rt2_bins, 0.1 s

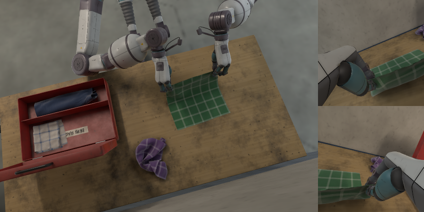R 757 -47 926, 30 12 -95, 88 -42 23, 0, tips 22 52 153, 31 64 155, 6 58 153. L 754 204 919, 23 -16 -96, -97 -6 -23, 0, tips 21 -50 153, 30 -64 155, 5 -57 152. Base. Camera 1165 -187 2020, -29 6 -96, 30 95 -4

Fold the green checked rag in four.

0 128 128 128 128 128 128 255 128 128 128 128 128 128 128 128 128 128 128 128 128 128 128 255 128 128 128 128 128 128 128 128 128 128 128 128
